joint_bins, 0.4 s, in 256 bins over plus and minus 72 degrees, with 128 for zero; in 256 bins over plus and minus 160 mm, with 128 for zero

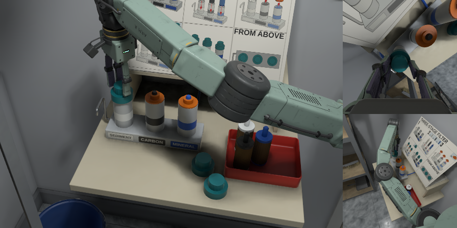R joints -39 115 89 61 69 102 -82, 833 59 170, 0 0 -100, -84 54 0, 47. Torso joints 558. Base. Camera 398 799 791, 28 -71 -65, -93 -38 1

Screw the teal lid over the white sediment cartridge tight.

128 132 136 129 121 123 47 100 128 128 128 128
